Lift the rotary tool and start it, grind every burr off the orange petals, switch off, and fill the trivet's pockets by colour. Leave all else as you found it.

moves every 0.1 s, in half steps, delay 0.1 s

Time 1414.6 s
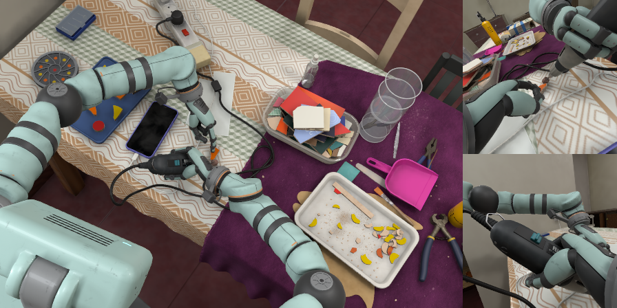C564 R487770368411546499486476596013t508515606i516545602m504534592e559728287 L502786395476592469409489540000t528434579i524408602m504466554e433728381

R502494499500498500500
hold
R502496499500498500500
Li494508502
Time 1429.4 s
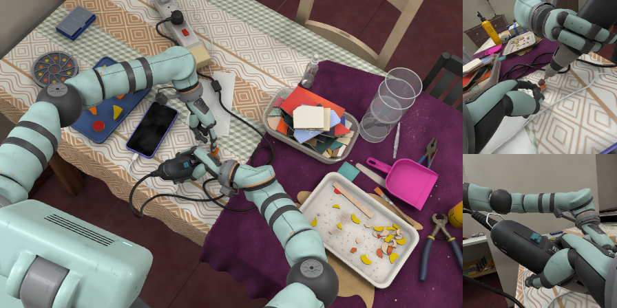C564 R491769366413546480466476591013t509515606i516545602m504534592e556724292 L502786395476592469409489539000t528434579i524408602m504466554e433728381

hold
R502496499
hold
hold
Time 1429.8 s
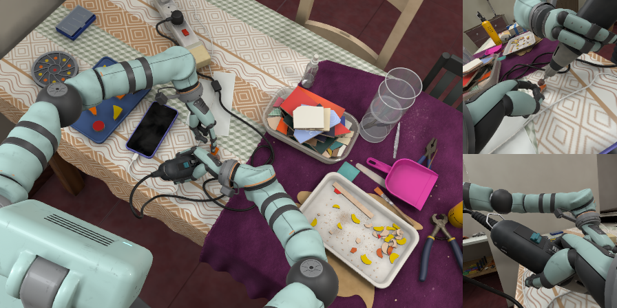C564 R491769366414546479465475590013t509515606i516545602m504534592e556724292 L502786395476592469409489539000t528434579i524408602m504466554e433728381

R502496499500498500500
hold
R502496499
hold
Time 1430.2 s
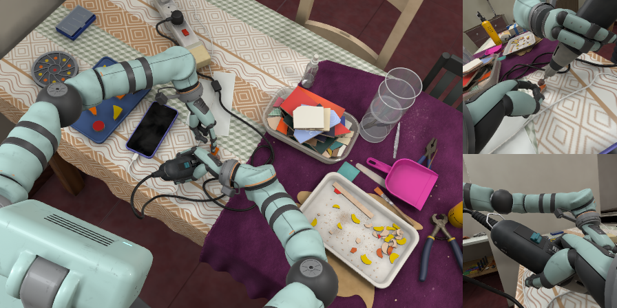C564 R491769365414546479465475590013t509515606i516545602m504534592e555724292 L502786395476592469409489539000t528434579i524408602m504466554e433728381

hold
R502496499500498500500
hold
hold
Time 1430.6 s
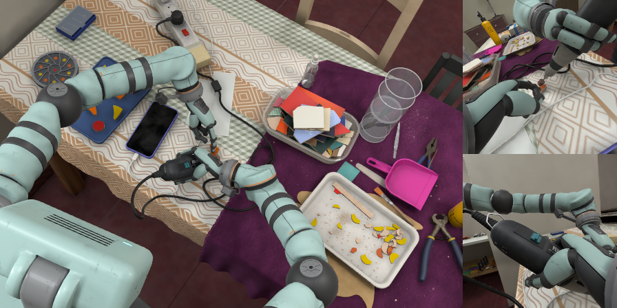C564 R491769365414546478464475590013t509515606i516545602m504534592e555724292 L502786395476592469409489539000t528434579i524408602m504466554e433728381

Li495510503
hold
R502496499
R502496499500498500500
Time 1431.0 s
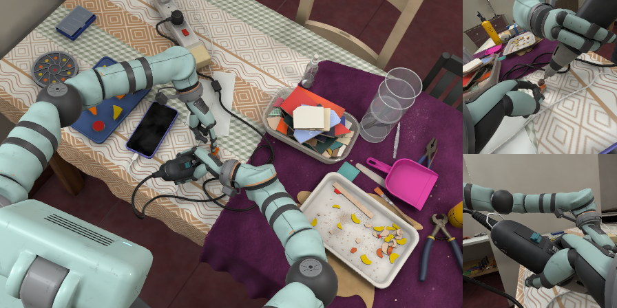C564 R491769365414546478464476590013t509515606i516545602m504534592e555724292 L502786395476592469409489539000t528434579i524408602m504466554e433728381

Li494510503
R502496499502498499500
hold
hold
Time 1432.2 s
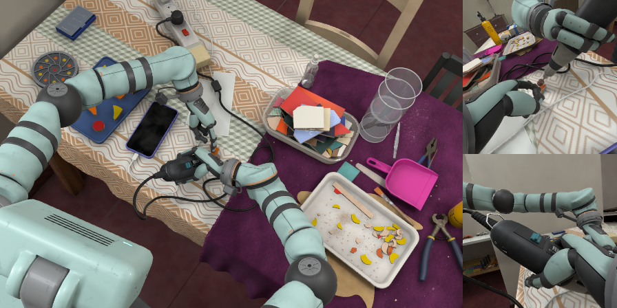C564 R492769365414546477462476590013t509515606i516545602m504534592e555724293 L502786395476592469409489539000t528434579i524408602m504466554e433728381

hold
hold
hold
hold
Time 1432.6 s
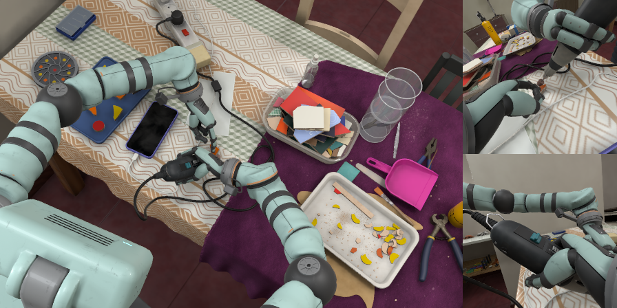C564 R492769365415546476462476589013t509515606i516545602m504534592e555724293 L502786395476592469409489539000t528434579i524408602m504466554e433728381

R502496499502498499500
hold
hold
hold
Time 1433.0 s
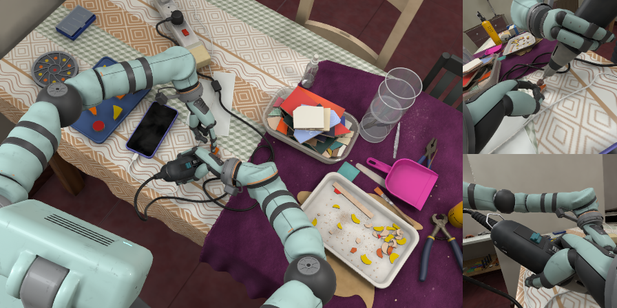C564 R492769365415546476461476589013t509515606i516545602m504534592e554724293 L502786395476592469409489539000t528434579i524408602m504466554e433728381

hold
R502496499500500500500
R500496500
R500496500500502500500 Li493511503
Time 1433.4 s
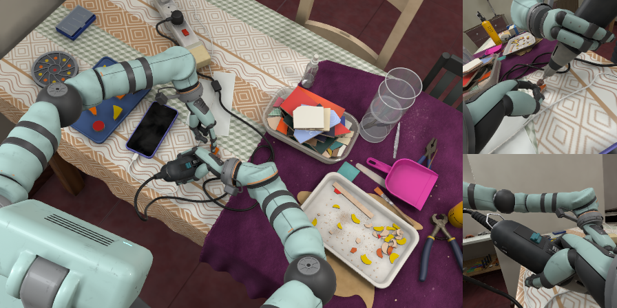C564 R492769365415546476461476589013t509515606i516545602m504534592e554724293 L502786395476592469409489539000t528434579i524408602m504466554e433728381

R500494500
hold
R503496500
hold
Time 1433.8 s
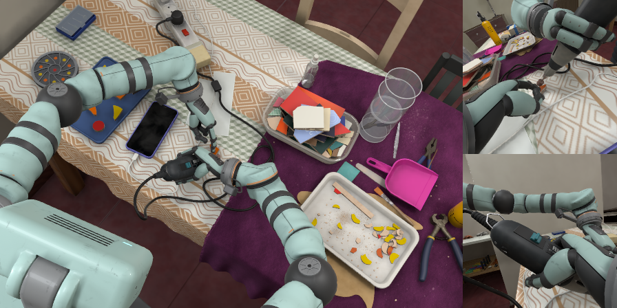C564 R492769365414546476462476589013t509515606i516545602m504534592e555724293 L502786395476592469409489540000t528434579i524408602m504466554e433728381

hold
hold
hold
hold
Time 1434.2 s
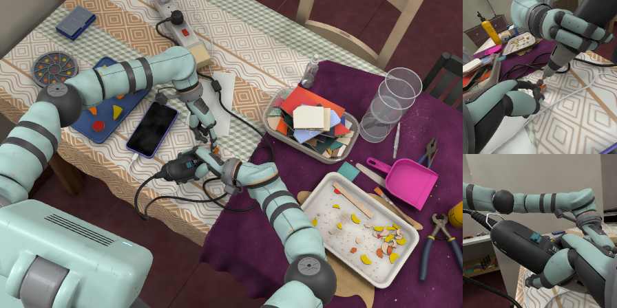C564 R492769365414546476462476589013t509515606i516545602m504534592e555724293 L502786395476592469409489540000t528434579i524408602m504466554e433728381

R502496499500498500500
hold
hold
hold
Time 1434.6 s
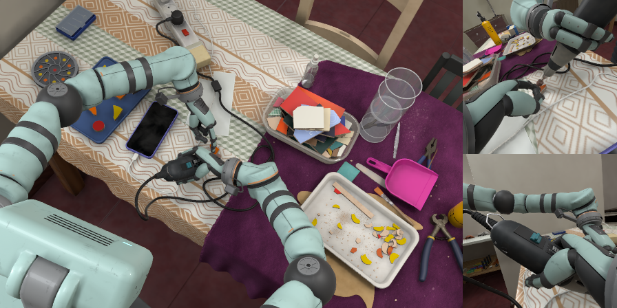C564 R492769365414546476462476589013t509515606i516545602m504534592e554724293 L502786395476592469409489540000t528434579i524408602m504466554e433728381

hold
hold
hold
hold
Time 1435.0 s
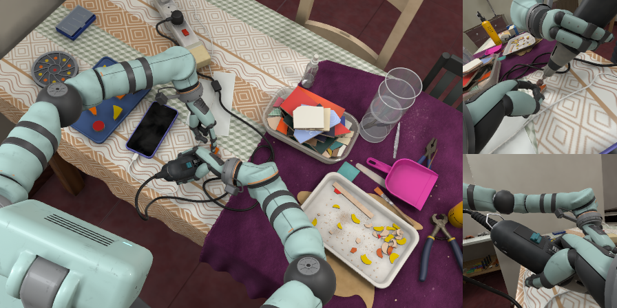C564 R492769365414546476462476589013t509515606i516545602m504534592e554724293 L502786395476592469409489540000t528434579i524408602m504466554e433728381

R502496499502498499500
hold
hold
hold
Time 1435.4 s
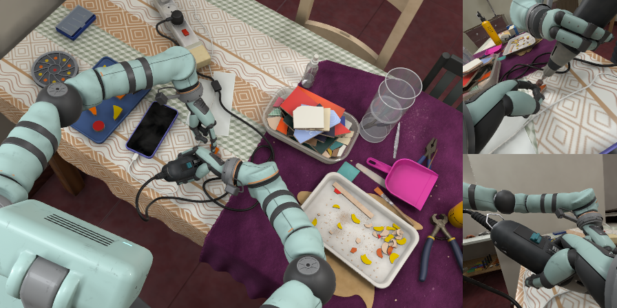C564 R492769365415546475461475589013t509515606i516545602m504534592e554724293 L502786395476592469409489540000t528434579i524408602m504466554e433728381

hold
hold
R502496499499498498500
hold
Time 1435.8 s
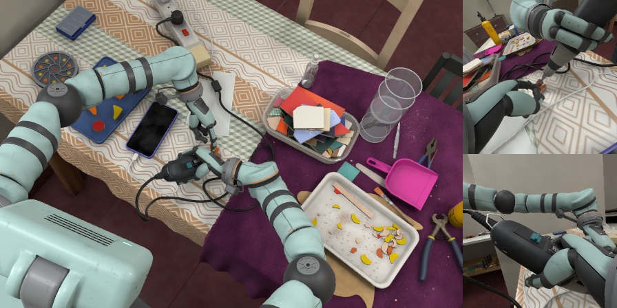C564 R493769365415546475461475589013t509515606i516545602m504534592e554724293 L502786395476592469409489540000t528434579i524408602m504466554e433728381

Li494511502
hold
hold
Li494512503
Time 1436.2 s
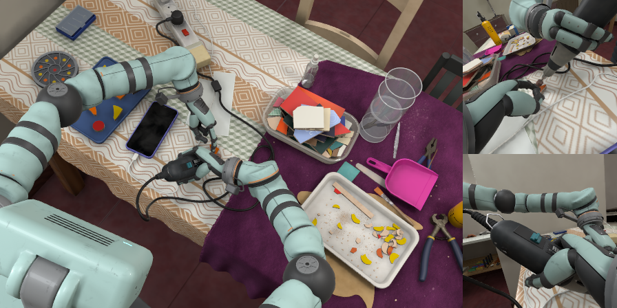C564 R493769365415546474460476588013t509515606i516545602m504534592e554724293 L503786395476592469409489540000t528434579i524408601m504466554e433728381

R502496499
hold
hold
hold
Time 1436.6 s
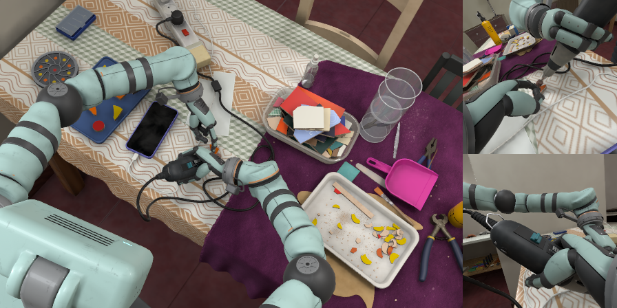C564 R493769365415546474460476588013t509515606i516545602m504534592e554724293 L503786395476592469409489539000t528434579i524408601m504466554e433728381

hold
R502496499500498500500 Li494512504
hold
hold
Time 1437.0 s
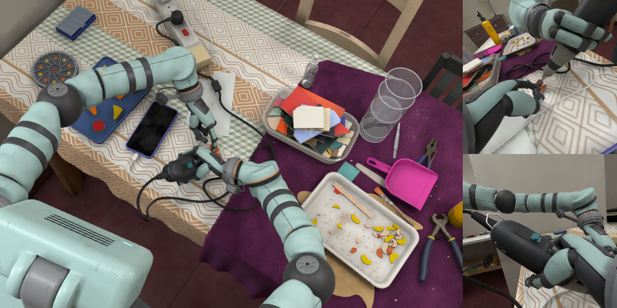C564 R493769365415546474460476588013t509515606i516545602m504534592e554724293 L503786395476592469409489539000t528434579i524408601m504466554e433728381

Li494510504
hold
hold
hold
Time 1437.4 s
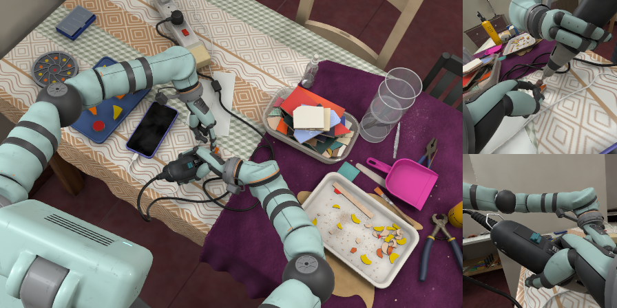C564 R493769365415546474459476588013t509515606i516545602m504534592e554724293 L502786395476592469409489539000t528434579i524408603m504466554e433728381

Li494509503
hold
Li494509502
Li494510502
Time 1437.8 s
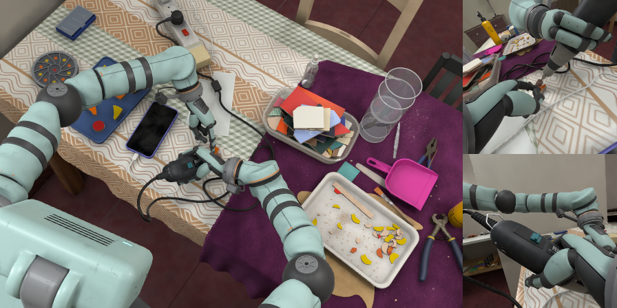C564 R493769365415546474459476588013t509515606i516545602m504534592e554724294 L502786395476592469409489539000t528434579i524407603m504466554e433728381

hold
Li494509502
R501496502 Li494510502
hold
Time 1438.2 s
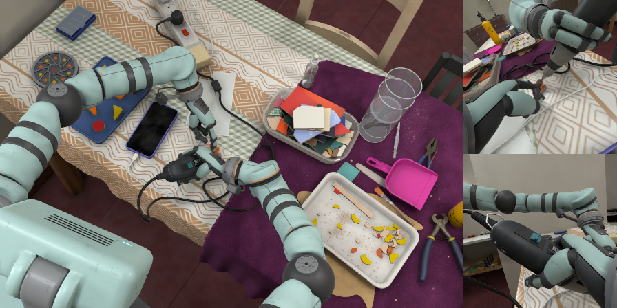C564 R493769365415546474459476588013t509515606i516545602m504534592e554724293 L502786395476592469409489539000t528434579i524407602m504466554e433728381

hold
Li494512503
Li494510503
hold
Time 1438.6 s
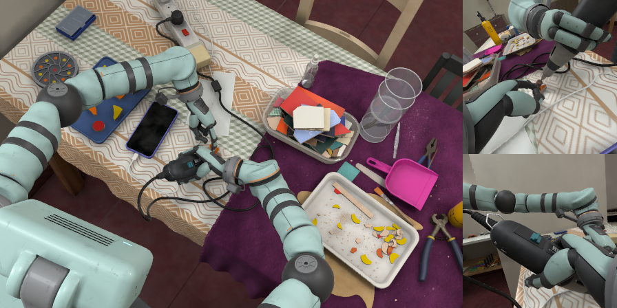C564 R493769365415546474459476588013t509515606i516545602m504534592e554724294 L503786395476592469409489539000t528434579i524408601m504466554e433728381

hold
hold
hold
Li494511504
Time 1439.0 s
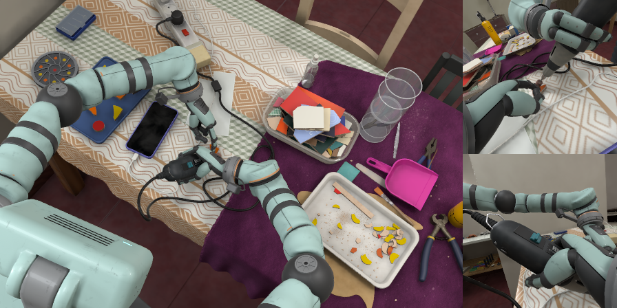C564 R493769365415546474459476588013t509515606i516545602m504534592e554724294 L502786395476592469409489539000t528434579i524408601m504466554e433728381

R503496500
Li494512504
Li494511503
hold
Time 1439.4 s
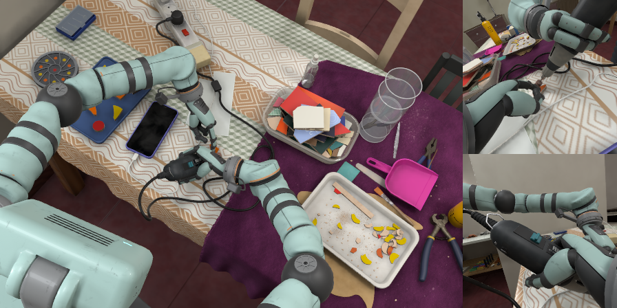C564 R493769365415546474459476588013t509515606i516545602m504534592e553724294 L502786395476592469409489539000t528434579i524408602m504466554e433728381

hold
hold
hold
hold
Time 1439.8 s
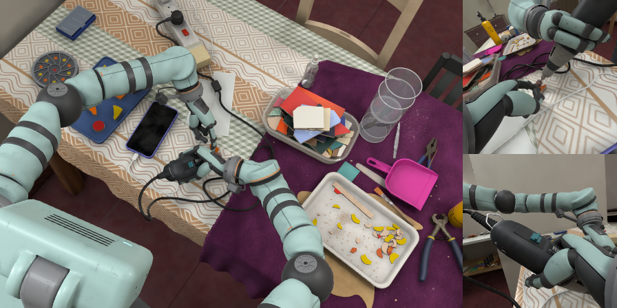C564 R493769365415546474459476588013t509515606i516545602m504534592e553724294 L503786395476592469409489539000t528434579i524408602m504466554e433728381

R500498500
hold
hold
hold
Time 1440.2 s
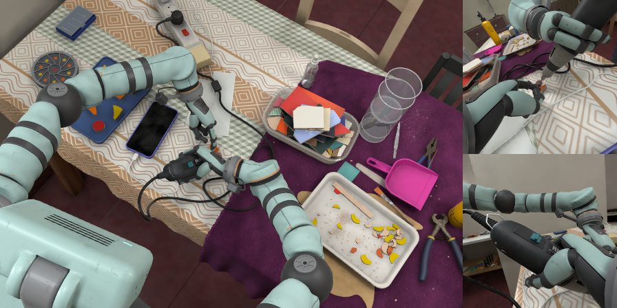C564 R493769365415546474459476588013t509515606i516545602m504534592e553724294 L503786395476592469409489539000t528434579i524408602m504466554e433728381

hold
hold
Li494510503
hold
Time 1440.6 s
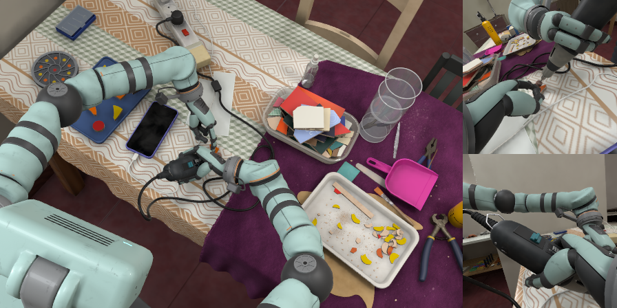C564 R493769365415546474459476588013t509515606i516545602m504534592e553724294 L503786395476592469409489539000t528434579i524408602m504466554e433728381

hold
hold
hold
hold
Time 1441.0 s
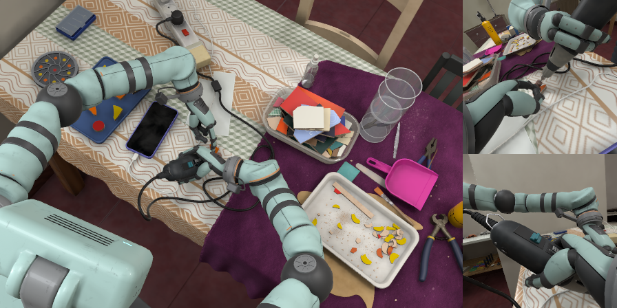C564 R493769365415546474459476588013t509515606i516545602m504534592e553724294 L502786395476592469409489539000t528434579i524408602m504466554e433728381

hold
hold
hold
hold
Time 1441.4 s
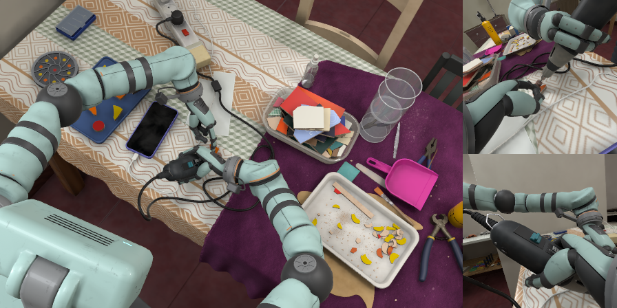C564 R493769365415546474459476588013t509515606i516545602m504534592e553724294 L502786395476592469409489539000t528434579i524408602m504466554e433728381

R501496502
hold
hold
hold
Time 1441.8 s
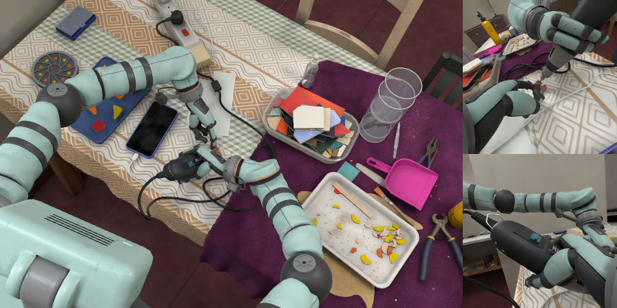C564 R493769366415546474459476588013t509515606i516545602m504534592e553724294 L502786395476592469409489539000t528434579i524408602m504466554e433728381

hold
hold
hold
hold
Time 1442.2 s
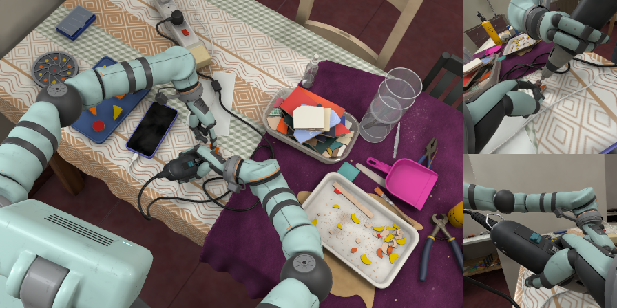C564 R493769366415546474459476588013t509515606i516545602m504534592e553724294 L502786395476592469409489539000t528434579i524408602m504466554e433728381

hold
Li494510502
hold
hold
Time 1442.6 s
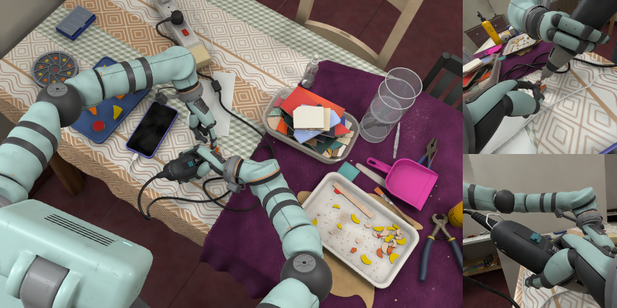C564 R493769366415546474459476588013t509515606i516545602m504534592e553724294 L502786395476592469409489539000t528434579i524408602m504466554e433728381

Li494511503
Li494510503
hold
R502496499
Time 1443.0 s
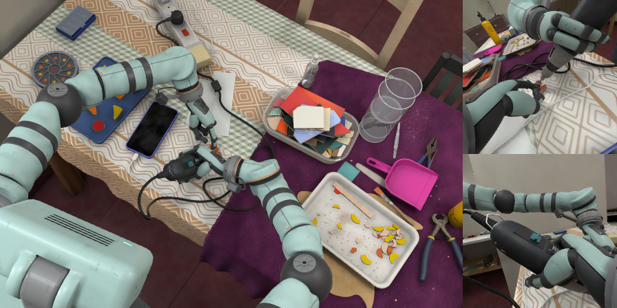C564 R493769366415546474459476588013t509515606i516545602m504534592e553724294 L502786395476592469409489539000t528434579i524408601m504466554e433728381

Li494511504
hold
R502496499500498500500
hold
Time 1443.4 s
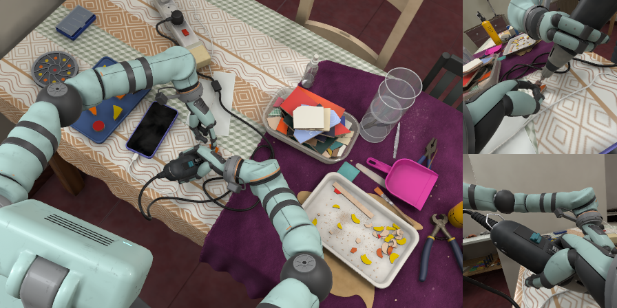C564 R493769366415546474459476588013t509515606i516545602m504534592e553724294 L502786395476592469409489539000t528434579i524408602m504466554e433728381

hold
hold
Li494510503
hold
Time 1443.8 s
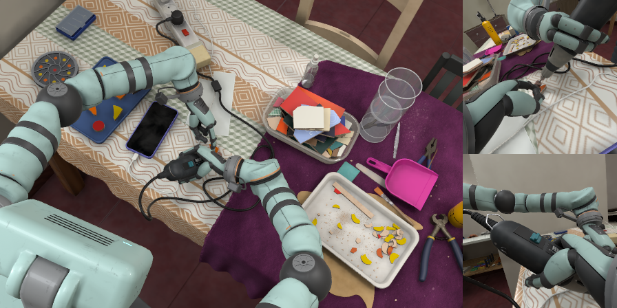C564 R493769366415546473459476588013t509515606i516545602m504534592e553724294 L502786395476592469409489539000t528434579i524408602m504466554e433728381

hold
Li494510502
hold
hold
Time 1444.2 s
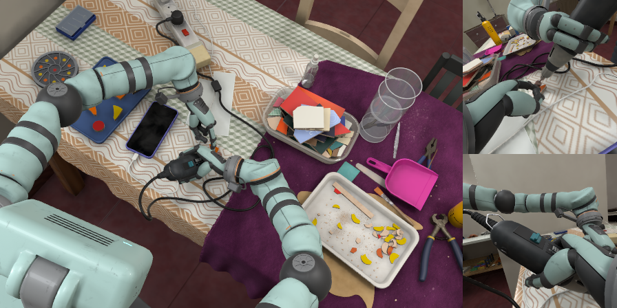C564 R493769366415546473459476588013t509515606i516545602m504534592e553724294 L502786395476592469409489539000t528434579i524408602m504466554e433728381

hold
R501496502
Li494511503
hold
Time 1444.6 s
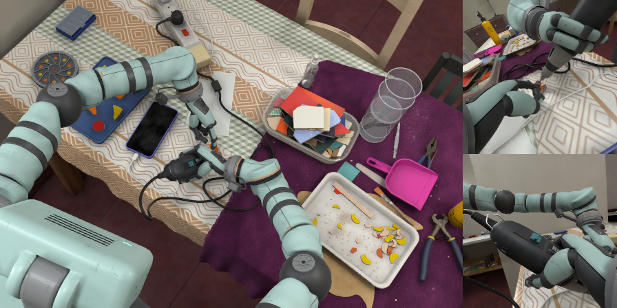C564 R494769366415546473459476588013t509515606i516545602m504534592e552724294 L502786395476592469409489539000t528434579i524408602m504466554e433728381

hold
hold
hold
hold
